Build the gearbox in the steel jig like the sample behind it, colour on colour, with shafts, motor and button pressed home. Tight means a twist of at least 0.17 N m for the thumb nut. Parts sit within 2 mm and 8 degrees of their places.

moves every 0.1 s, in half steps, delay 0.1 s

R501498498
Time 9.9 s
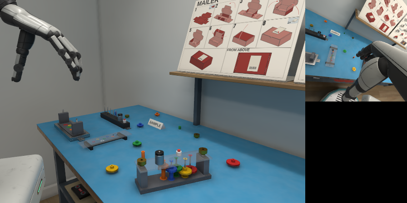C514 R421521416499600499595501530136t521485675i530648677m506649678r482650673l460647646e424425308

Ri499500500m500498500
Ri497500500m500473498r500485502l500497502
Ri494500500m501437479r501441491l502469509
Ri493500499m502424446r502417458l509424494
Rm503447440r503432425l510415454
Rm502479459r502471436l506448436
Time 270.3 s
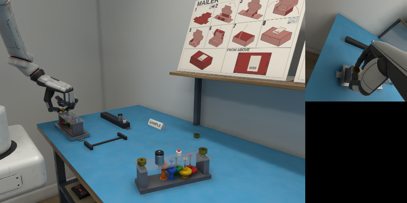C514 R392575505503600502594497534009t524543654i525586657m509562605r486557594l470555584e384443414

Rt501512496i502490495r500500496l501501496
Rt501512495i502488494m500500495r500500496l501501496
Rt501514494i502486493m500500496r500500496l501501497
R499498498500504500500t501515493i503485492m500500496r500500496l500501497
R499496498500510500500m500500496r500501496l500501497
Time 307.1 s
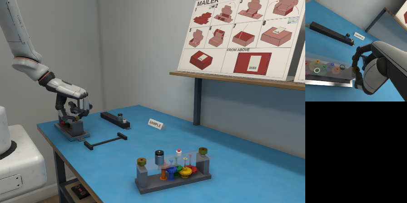C514 R421574469505600502595494532000t511551654i537580656m509562599r486558589l469558580e396430390

Rt511505497i494495496
Rt511506497i495494497
Rt509507497i495494497
Rt508508497
Rt503498500i498502500
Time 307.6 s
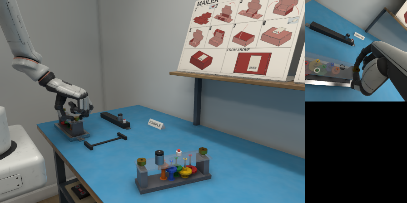C514 R421574469505600502595494532006t521546654i528585657m509562599r486558589l469558580e396430391

Rt501495500i499505500
Ri500505500
Rt495497500i504503500
Rt489501500i510499500
Rt485505500i514495500
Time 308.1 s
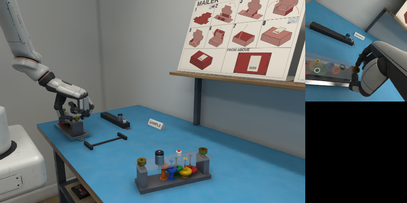C514 R421574469505600502595494532014t523541654i527590657m509562599r486558589l469558580e396430391

Rt487507500i511493500
Rt495508499i505493499
Rt503509499i498492498
Rt507510498i494490497
Rt508506499
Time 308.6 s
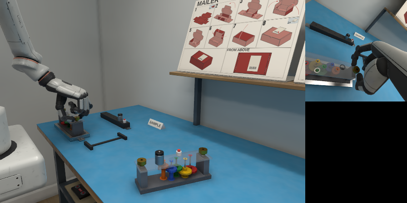C514 R421574469505600502595494532000t508551654i540581656m509562599r486558589l469558580e396430391

hold
Rt508504498i496495497
Rt508504497i494496496
Rt510504497i493496496
R499500498t511504497i494496496
